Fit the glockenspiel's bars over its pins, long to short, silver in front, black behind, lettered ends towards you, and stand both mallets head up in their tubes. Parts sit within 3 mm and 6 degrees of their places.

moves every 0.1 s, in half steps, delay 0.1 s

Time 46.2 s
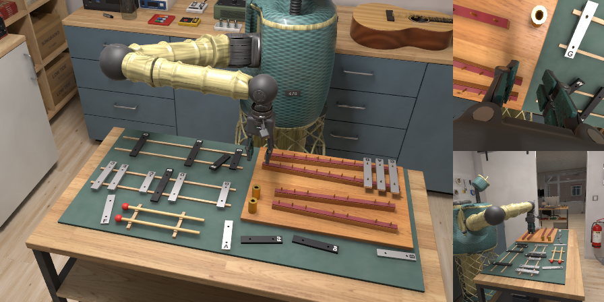C538 R526714522502600499403502525047e418658567

R366500505e424528602
R364500505e431536602
R362500503501502502505
R365502504
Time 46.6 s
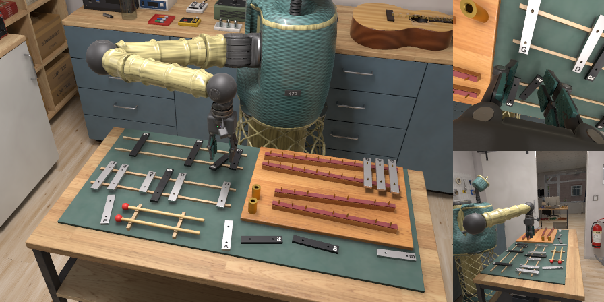C538 R497714523501600499403502525051e401665590

R365502506
R364500505
R362500503500500503505
R365500504
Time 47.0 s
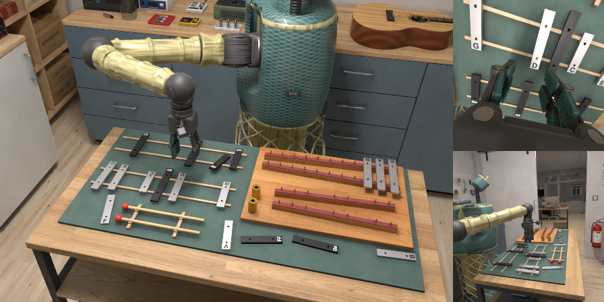C538 R468714524502600499403502526056e390672612

R368500504
R364500505501502502500
R361500504501502502505
R364504505
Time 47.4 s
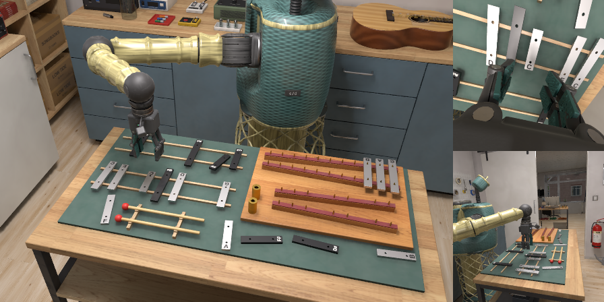C538 R438714525502600500403502526061e385678629

R368508501
R384512502
R401516502
R426516505
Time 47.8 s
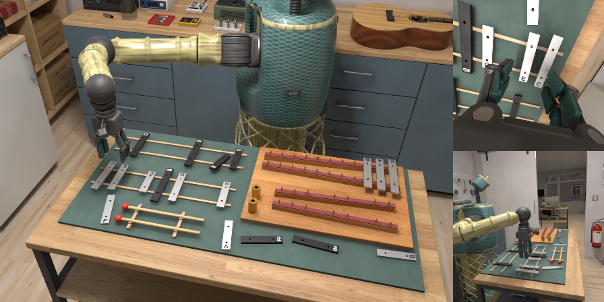C538 R412716526502600500403502526063e384683639

R452512503
R478506501
hold
R504498499
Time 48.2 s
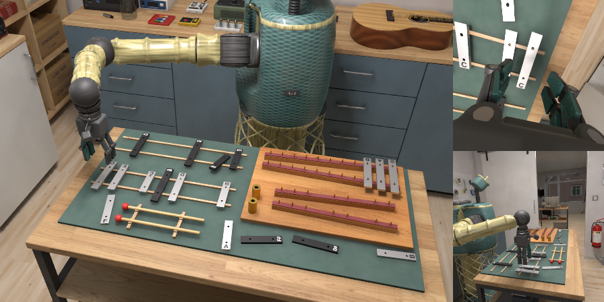C538 R402719526501600500404501526063e384684642

R508496497
R508500497498500501475
R506520495
R505542494500500500476
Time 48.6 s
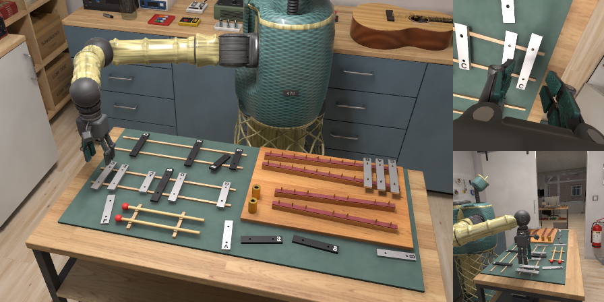C538 R402719526501600499404501526047e384684642

R505558494
R501564494
R499554498
R498540501
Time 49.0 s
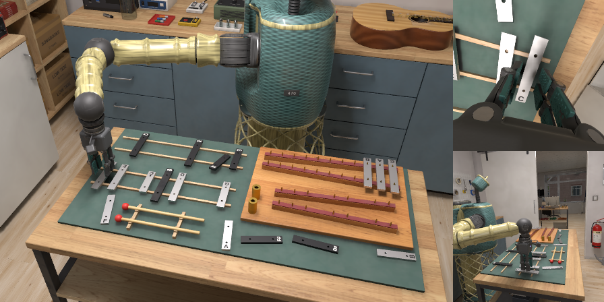C538 R403732524500600500403501526033e384685642

R498522501
hold
R500502500
hold
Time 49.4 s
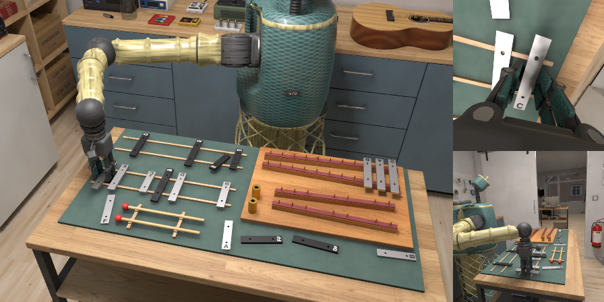C538 R403735524501600499403501526033e384686643

hold
R500498500500502500481
R503498500
hold
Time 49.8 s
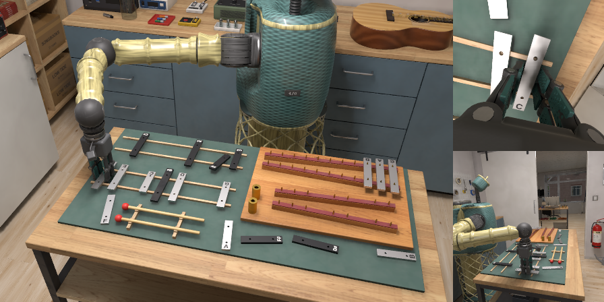C538 R403736524501600499404501527023e384686643

hold
hold
hold
hold
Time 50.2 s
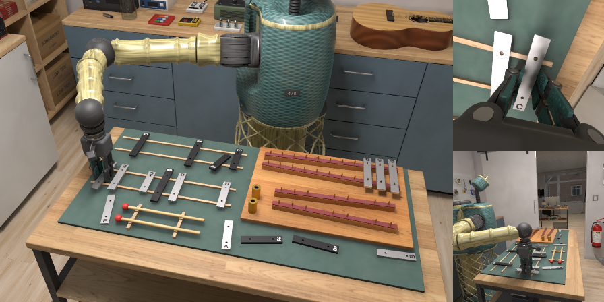C538 R403736524501600499404501527023e384686643

hold
R506498501
hold
hold
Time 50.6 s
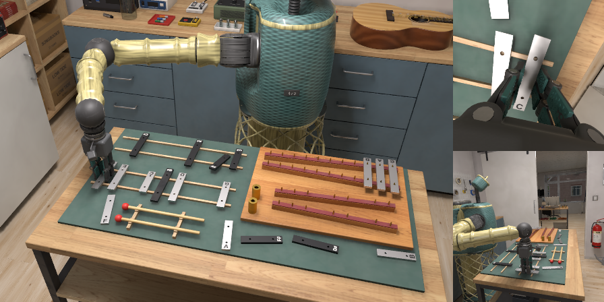C538 R403736524501600499404501527023e384686643

hold
R502470499
R504440499
R523414500
R546402501
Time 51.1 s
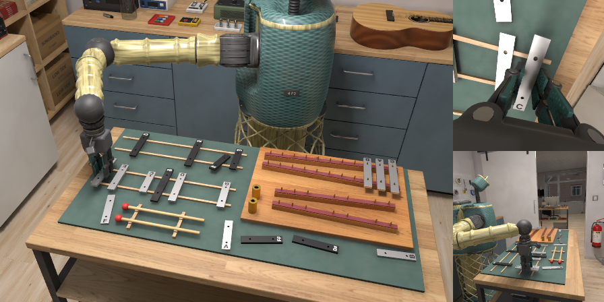C538 R403730524501600499404501527023e384685642

R584424499
R622456499e501488462
R640482497501498502500
R648494497
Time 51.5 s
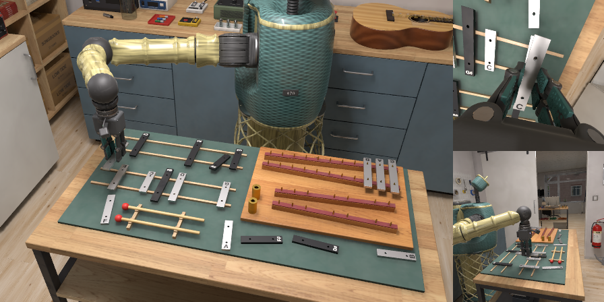C538 R419714524500600499404501527023e384681636

R643496498
R642500499
R636502498
R635502496500498497500
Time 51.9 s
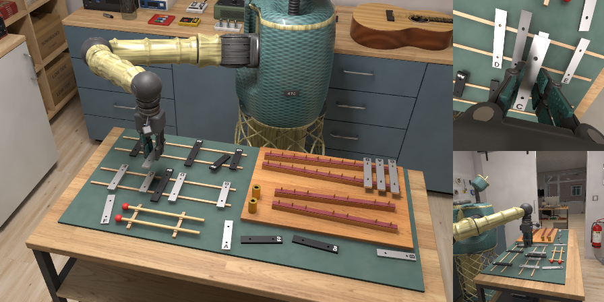C538 R450713524499600499404500526023e387676623

R630502497e526476421
R633502498e534476409
R639500498
R643498498
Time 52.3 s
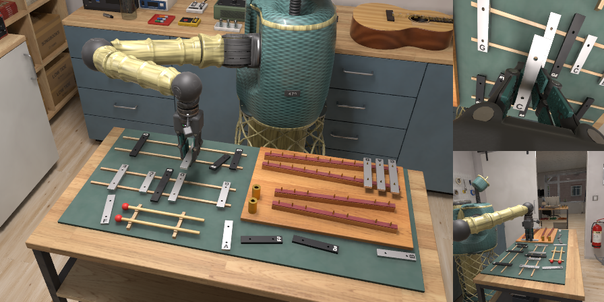C538 R479713523500600499403500526023e393670605

R642498499
R642498499500498497500e568468394
R639498498e575472396
R639500498e583470398
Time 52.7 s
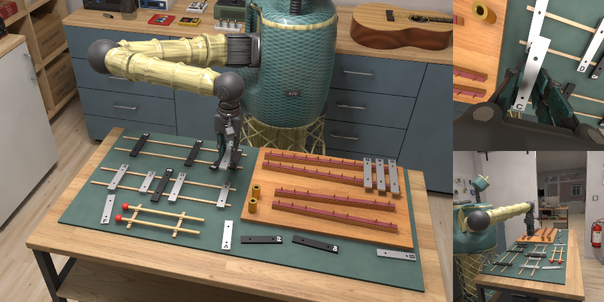C538 R509713522500600499403500525023e406662583

R640500500e593466400
R642500499500498500500e601468402
R640500497e609472406
R640498497e614476412
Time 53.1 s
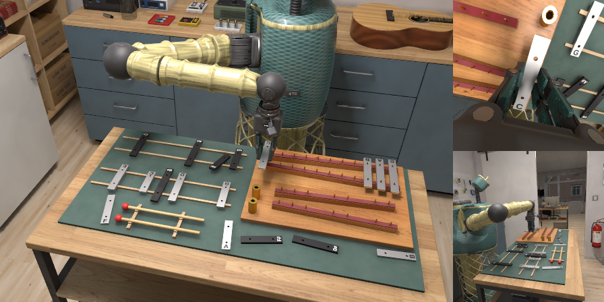C538 R539712522500600500403500524023e425655561

R639498498e611482422
R637500500e619484428
R639500498e624484435
R640498497e627486442
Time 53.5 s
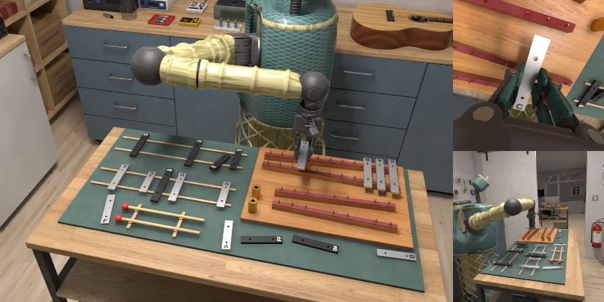C538 R568712522500600500403500524023e451650543

R640498497499498498500
R637504500
R613520500
R584538499
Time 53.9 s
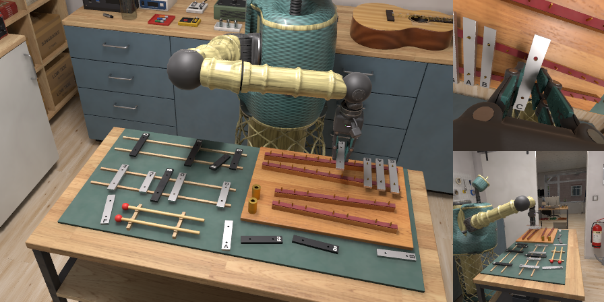C538 R598712521499600500403499523023e479647532

R546546498
R516542498
R503524500
hold
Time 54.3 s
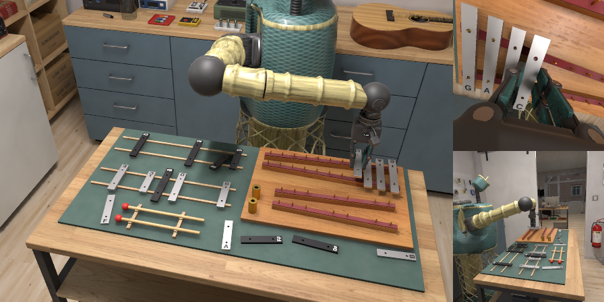C538 R610721521500600500403500523023e491650528

R500500500
hold
hold
R497500500
R497502500
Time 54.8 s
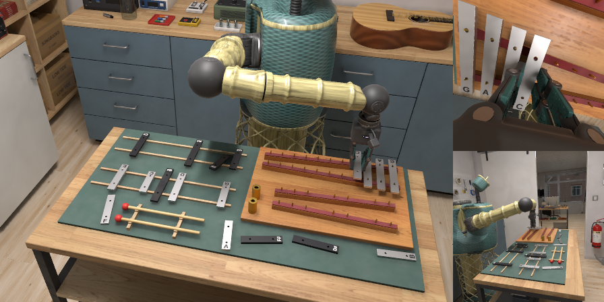C538 R610721521500600499403501523023e491651528

R497508500
R497512500500502500500
R500514500
R500516500
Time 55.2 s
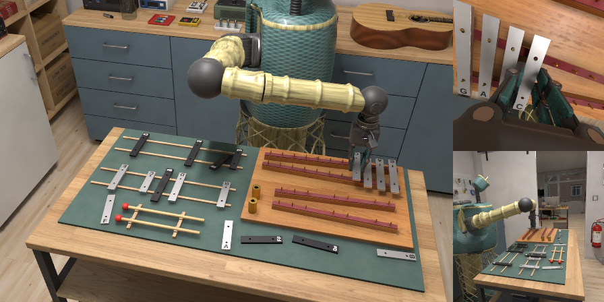C538 R609723521500600499403501524023e490651528

R501518502
R501516502
R503512500
R503506500
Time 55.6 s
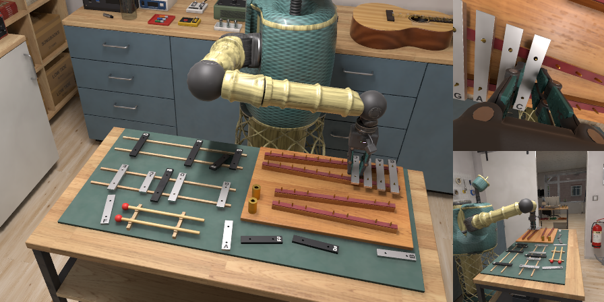C538 R609727521500600500403500524023e490653528

hold
hold
R502500499499500498510
R502500499499500498504e499508498
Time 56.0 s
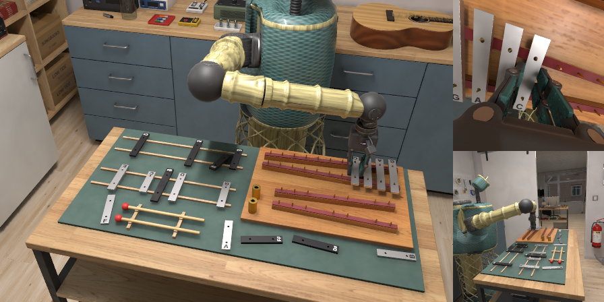C538 R609728521500600500403500523023e490654527

hold
R503500500
R501496502
R500476500
